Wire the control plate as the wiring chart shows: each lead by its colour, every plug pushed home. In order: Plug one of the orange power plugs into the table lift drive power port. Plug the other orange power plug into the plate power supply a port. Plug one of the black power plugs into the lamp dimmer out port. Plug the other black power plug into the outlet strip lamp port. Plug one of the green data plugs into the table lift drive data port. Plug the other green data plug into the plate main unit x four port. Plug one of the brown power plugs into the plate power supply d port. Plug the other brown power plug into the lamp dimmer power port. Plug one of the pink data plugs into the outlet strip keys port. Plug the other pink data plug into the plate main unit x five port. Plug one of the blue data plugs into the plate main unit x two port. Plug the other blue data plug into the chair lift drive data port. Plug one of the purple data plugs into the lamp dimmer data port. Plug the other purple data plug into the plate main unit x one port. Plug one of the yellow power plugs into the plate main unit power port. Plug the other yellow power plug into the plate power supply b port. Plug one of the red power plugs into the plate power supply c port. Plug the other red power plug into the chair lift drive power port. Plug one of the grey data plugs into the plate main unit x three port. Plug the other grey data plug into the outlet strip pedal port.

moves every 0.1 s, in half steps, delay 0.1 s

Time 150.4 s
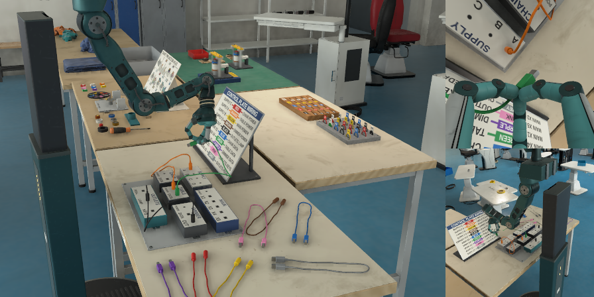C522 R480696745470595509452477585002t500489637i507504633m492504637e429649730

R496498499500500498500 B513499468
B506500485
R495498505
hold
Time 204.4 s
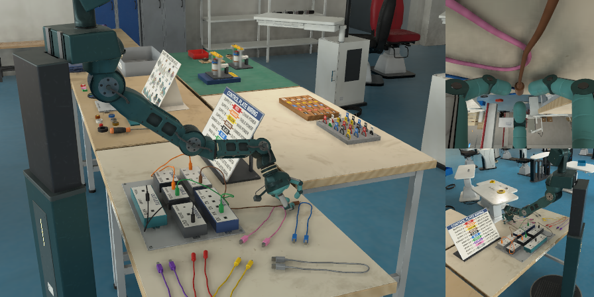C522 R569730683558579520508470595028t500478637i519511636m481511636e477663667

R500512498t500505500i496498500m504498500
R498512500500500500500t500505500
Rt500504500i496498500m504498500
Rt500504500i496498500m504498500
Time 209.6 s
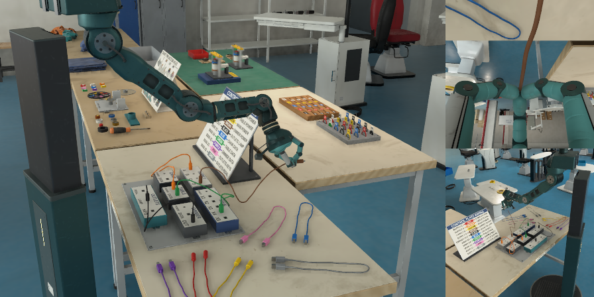C522 R569689682558579521508469595002t500490636i510506636m495503633e475632666

hold
hold
hold
hold
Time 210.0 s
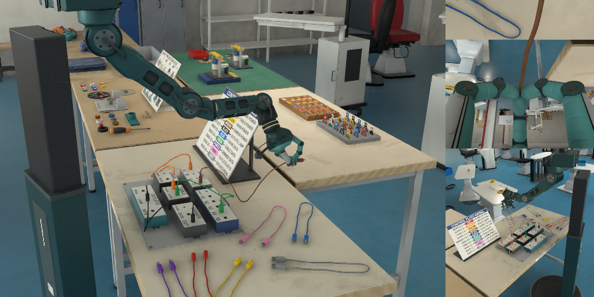C522 R569688682558579521508469595002t500490636i510506636m495503633e475630666

hold
hold
R476504515508510501500
R449508531516518502500
R423512544523526503500
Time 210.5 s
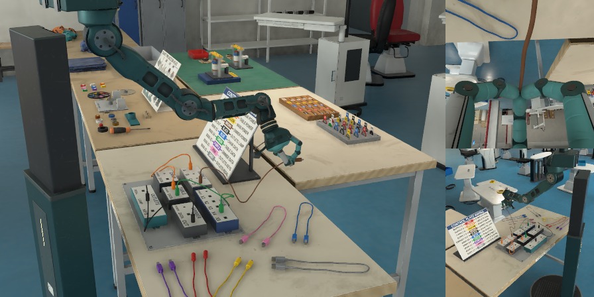C522 R566689684558578521513466593002t500490636i510506636m495503633e474631666

R406510550527530505500t500507496i492495494m505497497
R388510556533534504500t500507495
R376508558537536505500t500508495i490494493m507496496
R370506557537534505500m507496495
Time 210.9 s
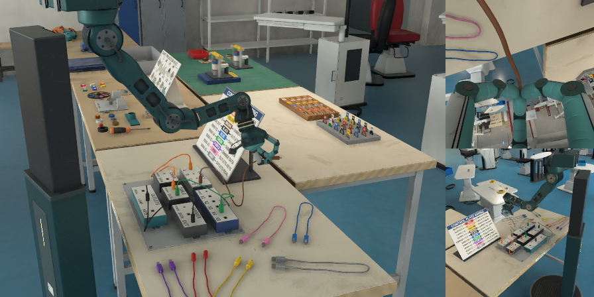C522 R545691695562575523533448579002t500490636i510506636m495503634e459643667

R368502553537534507500
R367500549537532507500t500509494
R367500547535532508500
R364500541536530512500
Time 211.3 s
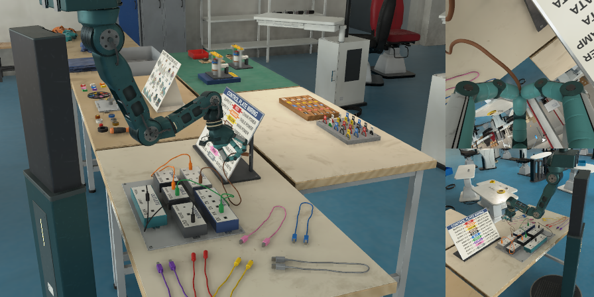C522 R518691706565571527552433552001t500490637i509505637m495503634e440653663

R364498537534530514500
R363498533533528518500
R363500530531528520500
R362504522526528527500
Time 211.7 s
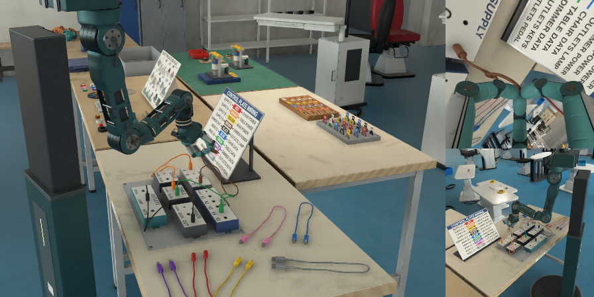C522 R489691713563572530568430523001t500490637i509505637m495503634e424658655

R361508516518526534500
R362516511513524539500
R364526507505522542500
R367538499498520547500
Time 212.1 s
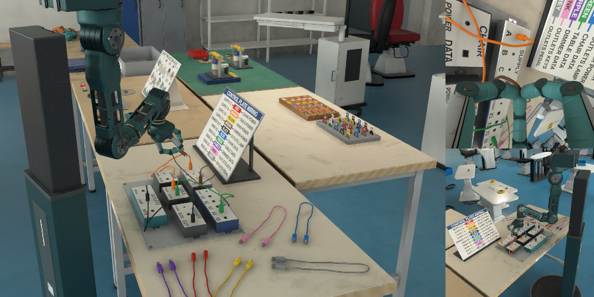C522 R460693716551582527585447501001t500490637i509505637m495503634e415658647

R372548492490518550500
R381558487484518550500
R391566484480518549500
R411566481479516543500
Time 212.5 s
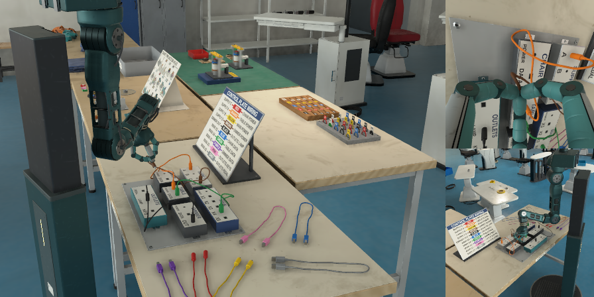C522 R433704713523596514597478491001t500490637i509505637m495503634e413658643

R431560481482516536500
R454550484487512526500
R472540487492508515500
R489532491495504507500t500508495i491495493m506497496
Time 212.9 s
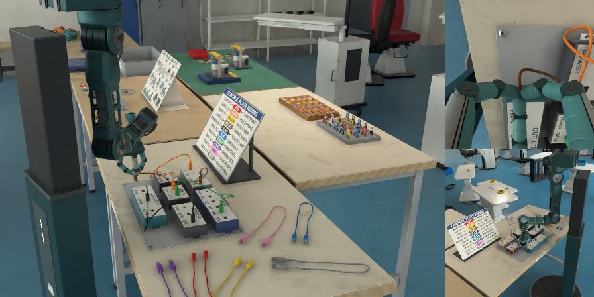C522 R419716709502600501599498483001t500490637i509505637m495503634e413658643

R499526492t500507495i492496494m504498497
R505510489
R504494485
R506484481
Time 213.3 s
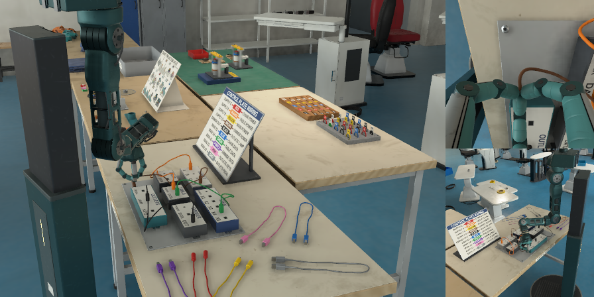C522 R419720707500600500598500482001t500490637i509505637m495503634e413658642

R507482479
R509482477
R509484475500500500500
R509488473t500506496i494496495m503498498
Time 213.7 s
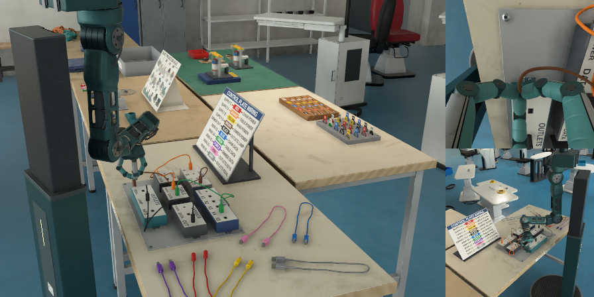C522 R420716702500600500598500482001t500490637i509505637m495503634e411658639

R509492473t500505497i495497497m502499499
R509498475
R508500481i494497496
R505496489t500506496i493496495m504498497
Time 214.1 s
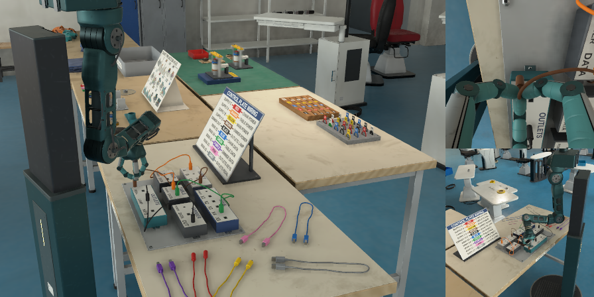C522 R422714697500600501598500482002t500490637i510506637m495503635e409658635

R501490496t500507495i492495494m505497496
R500480502
R499474504
R498482502
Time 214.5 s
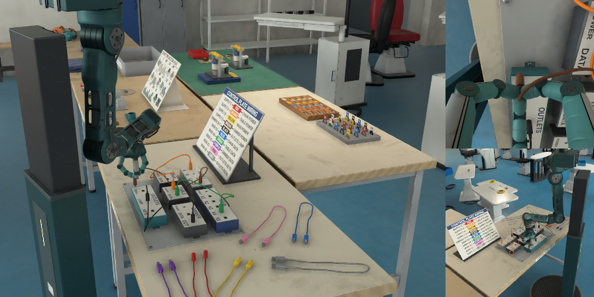C522 R422711696500600500598500482001t500491637i509505637m495503634e409658635

hold
R500498500
hold
R502496502500502500500t500507495
R511478507506512501500i491495494m506497496
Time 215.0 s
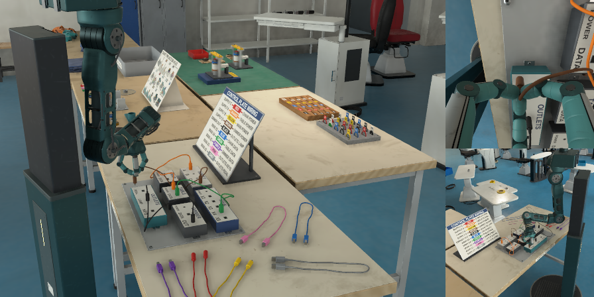C522 R422710697500600500598500482001t500491637i509505637m495503634e409658635

R520454512512522500500i491495493
R532432516516532500500
R543416519520540497500
R555402521522546499500t500508494i490494492m507496495
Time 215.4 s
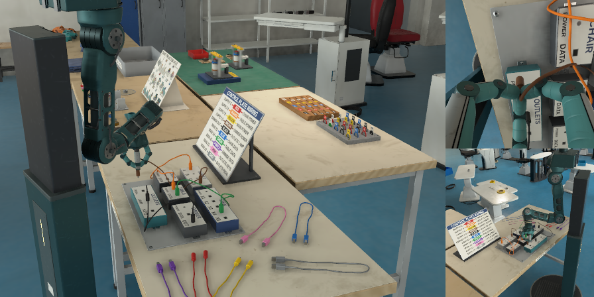C522 R426701699500600507595502468001t500491637i509505637m495503635e407657635

R563396520524550499500t500509494i489494492m508496494
R576398513526552499500t500510493i488493491m509495493
R587408499524554501500i487493490
R597438470517558504500m510494492
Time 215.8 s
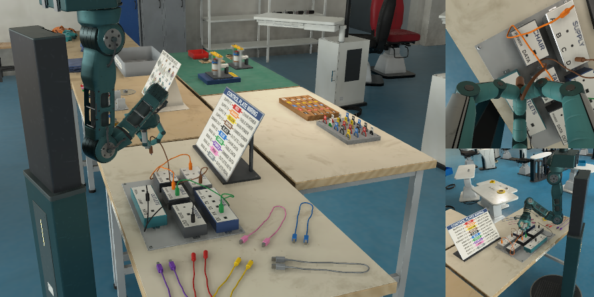C522 R439680703506597523578510438001t500491637i509505637m495503635e407658639

R599476441508558503500t500511492
R584518419498552502500
R565550405490544503500
R544574404485536506500
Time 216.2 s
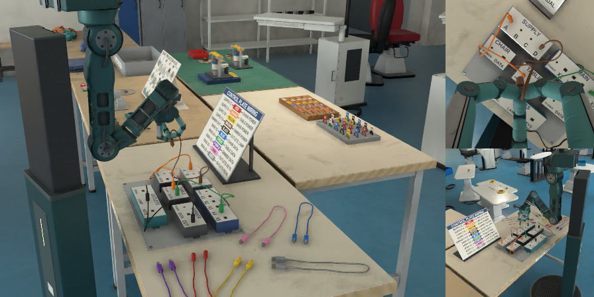C522 R459673693514595527547517414001t500491637i509505637m495503635e408658644

R533588407483528508500
R525594412483522510500
R522594417483518512500
R517588425485514512500
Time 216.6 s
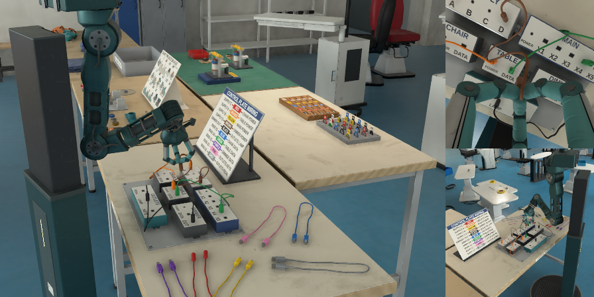C522 R467690673513598514526511404001t500491637i509505637m495503635e403658645

R512574438489510509500
R508556453493506505500
R504542467495504505500
R502532484
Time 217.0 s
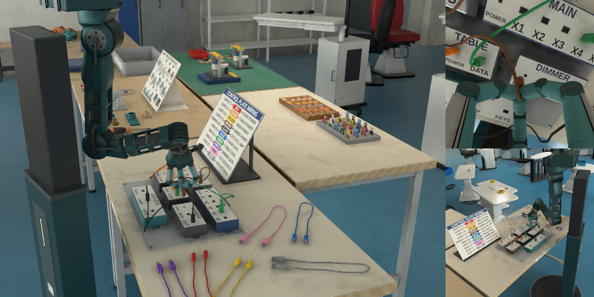C522 R470705660506600507518505402001t500491637i509505637m495503635e404658647

R501524496498502500500t500508494i490494493m507496495
R500512500
R498504500
hold
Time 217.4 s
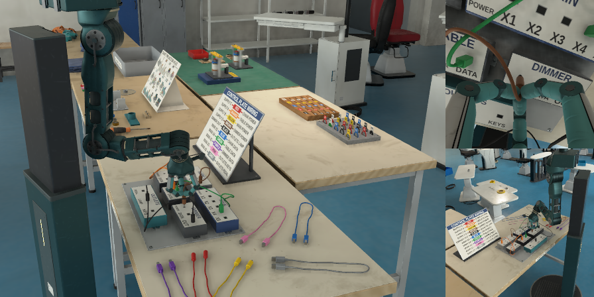C522 R470711658505600505517504401001t500491637i509505637m495503635e405658647

hold
R500502500t500510493i488493490m509495493
R502506500t500511492i487493489m510494492
R502508500
R500506500
